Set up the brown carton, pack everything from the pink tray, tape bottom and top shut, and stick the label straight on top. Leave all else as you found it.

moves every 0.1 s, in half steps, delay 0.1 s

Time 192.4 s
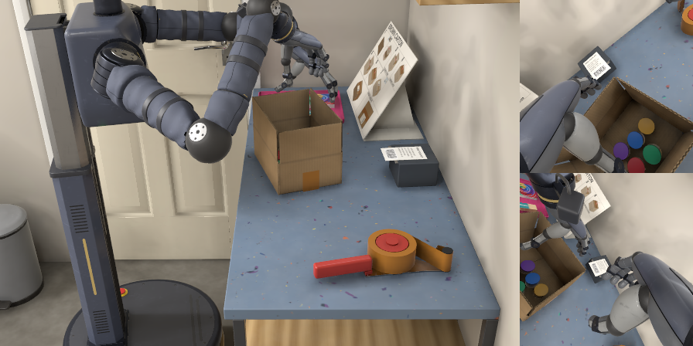C529 R518632608507600505579491561060t515509625i521584625m504584625r488585621l473587609e466639540 L525662652483598493402484507096t515525616i521384618m504383619r487382615l472391599e475633729

L524510626520452492500t500496502i500504503m500505503r500505503
L524508626519456490500t500496502r500502501
L521510627516458491500t500497502i500501500m500502501l499497498e480492561
L521510627512458490500t500499500i500505502m500503501
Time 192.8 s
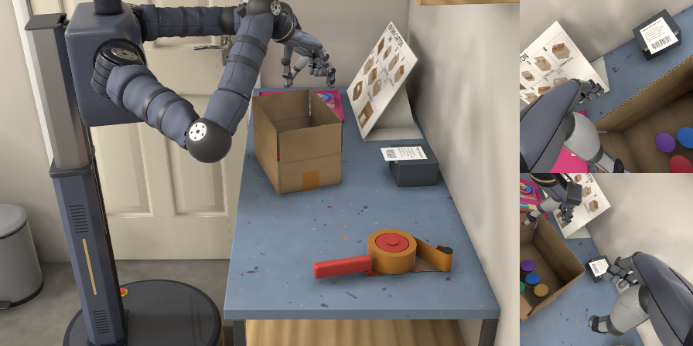C529 R518632608507600505579491561060t515509625i521584625m504584625r488585621l473587609e466639540 L530664679490599502405491470096t515519619i521389621m504389623r487388619l473395601e471632742

L523512628511460487500t500504498i500501501m501500500
L521518627509462488500t500498501i500499500m501500500
L522520625507462488500t500491503i500501500m500501500
L522522625505462487500t500497502i500500499m500499500l499497498e469506550
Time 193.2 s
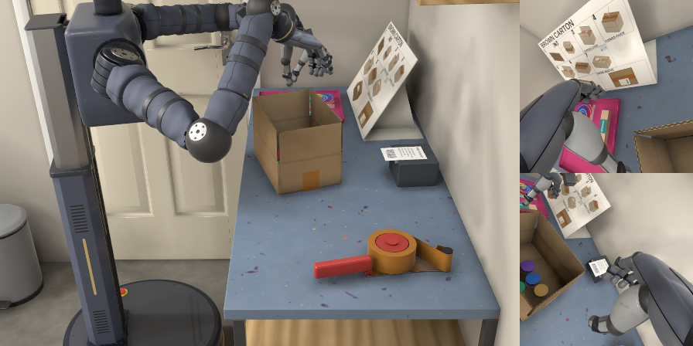C529 R518632608507600505579491561060t515509625i521584625m504584625r488585621l473587609e466639540 L534667707497600506418501443096t515519620i521390622m504390623r487389619l472393600e465634754

L520528625503462486500e467506548
L521532623503464486500t500503499
L521538621501464485500i500499500l500500499
L521546621499464487500
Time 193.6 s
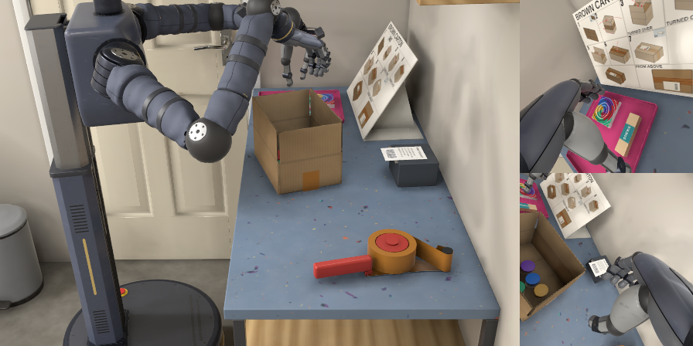C529 R518632608507600505579491561060t515509625i521584625m504584625r488585621l473587609e466639540 L539673734505599509438510423096t515516621i521390621m504389623r487389619l472390599e458637763

L523552617497464486500l500501500e477520521
L520560612494462487500e482520515
L520568608492462488500l500499499e490522505
L518570596491464490500
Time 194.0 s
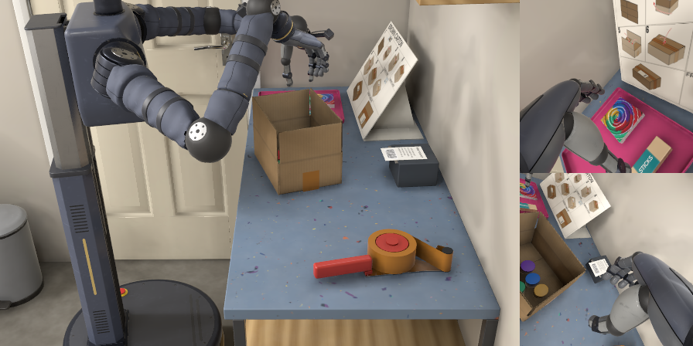C529 R518632608507600505579491561060t515509625i521584625m504584625r488585621l473587609e466639540 L543684756511599508459512410096t515516621i521390621m504389623r487389619l472394601e454640766

L516570578489466494500l500499499
L513570556487470495500l499496497
L510566538485472499500
L506548519489480502500
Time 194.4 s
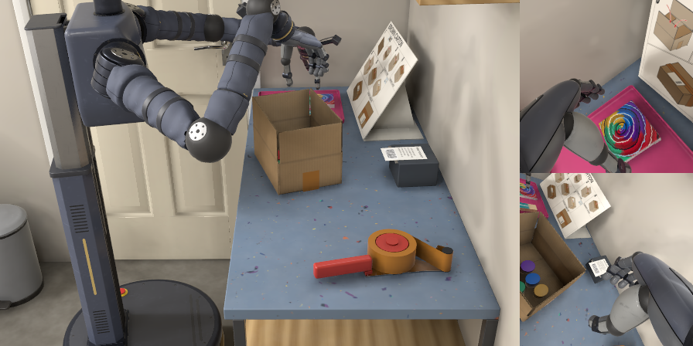C529 R518632608507600505579491561060t515509625i521584625m504584625r488585621l473587609e466639540 L546701775514599502486504401096t515516621i521390621m504389623r487389619l473396602e456647761

L502520505
L500504500498498499500
Ll500499499
hold
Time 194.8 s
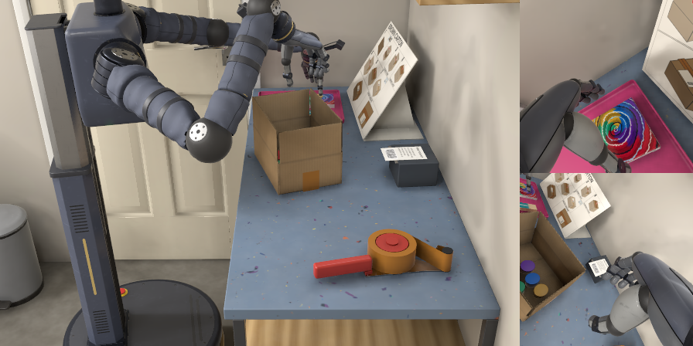C529 R518632608507600505579491561060t515509625i521584625m504584625r488585621l473587609e466639540 L547705777514599499493500400096t515516621i521390621m504389623r487389619l473394601e458648759

L501510498
L501532498
L501544498l499497498
L500540500
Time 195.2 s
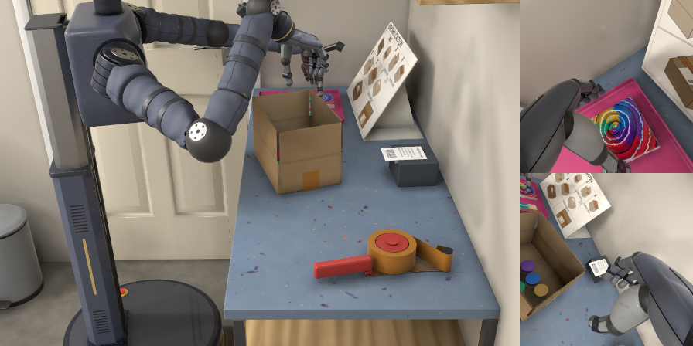C529 R518632608507600505579491561060t515509625i521584625m504584625r488585621l473587609e466639540 L547710777514599499493500400096t515516621i521390621m504389623r487389619l473397603e458650757

L500532500
L498532499
L500524500
L500510500
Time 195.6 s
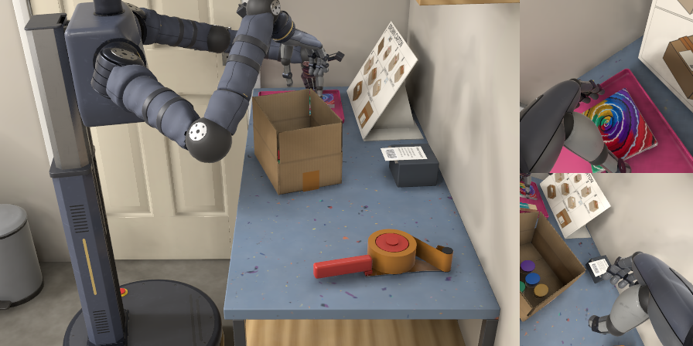C529 R518632608507600505579491561060t515509625i521584625m504584625r488585621l473587609e466639540 L547717776514599499493500400096t515516621i521390621m504389623r487389619l473397603e459653755

hold
Lm500501500
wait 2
Lt500497502i500503502m499505502r500504502l499504503
Lt500496502i500504502m499506502r500505502l499505503
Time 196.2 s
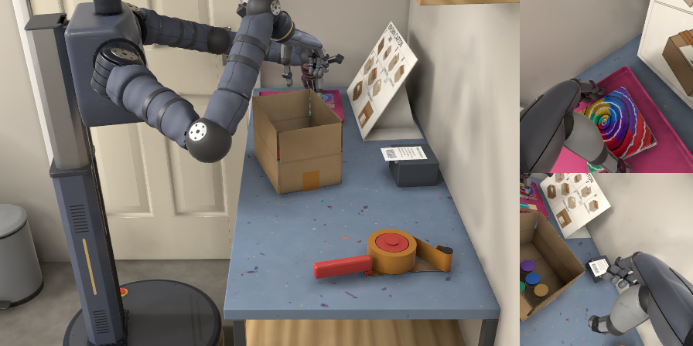C529 R518632608507600505579491561060t515509625i521584625m504584625r488585621l473587609e466639540 L547718777514599499493500400096t515516621i521390622m504389623r487389620l473397603e459653755

Lt500495502i500505502r500505502
Lt500495502i500505502m500506501r500504501
Lm500505501r500506501l500503502
Lr500506500l500504502
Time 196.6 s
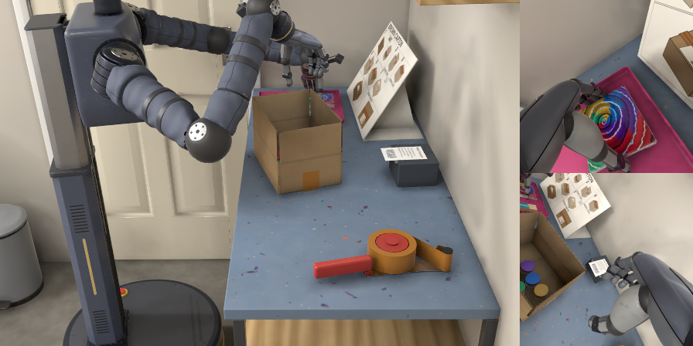C529 R518632608507600505579491561060t515509625i521584625m504584625r488585621l473587609e466639540 L547717777514599499493500400096t515512623i521395624m504393624r488396622l472402606e459653755

Lt500502500i500502501r500505500
Li500497499r500499500l500502501
Lm500503501l500504501
Lt500496501i500503501m500499500r500501500l500495498
Lt500487503i500509502m500501500r500501500
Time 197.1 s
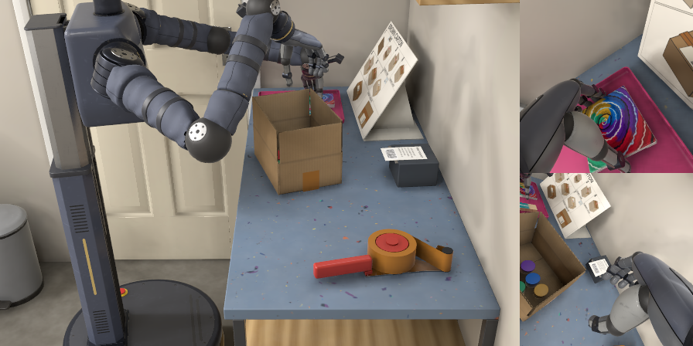C529 R518632608507600505579491561060t515509625i521584625m504584625r488585621l473587609e466639540 L547717777514599499493500400096t516513623i521394624m504394625r487397622l472406607e459653755

Lt500479504i499513503m500504500r500503500
L501502498t500477504i499512503m500506501r500504501
L501490498t500475504i499514502m500508501r500503501l499500500
L501474498500504500500t500476504i500516502m500506501r500503500l500502501
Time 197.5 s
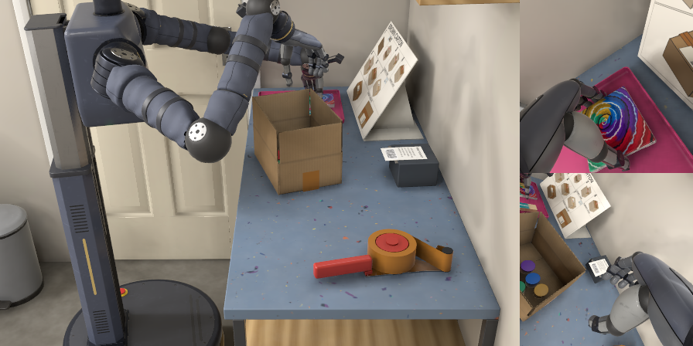C529 R518632608507600505579491561060t515509625i521584625m504584625r488585621l473587609e466639540 L547717776514599499493500400095t515508624i521398625m504398625r487400622l472401605e459653755

L499448485505524498500i500516502e477478545
L494428464508548496500t501478503i500514501r500502500e458472568
L484418439507558498500i499512501m500501500r500503500e454470566
L481416418504558500500e464470551
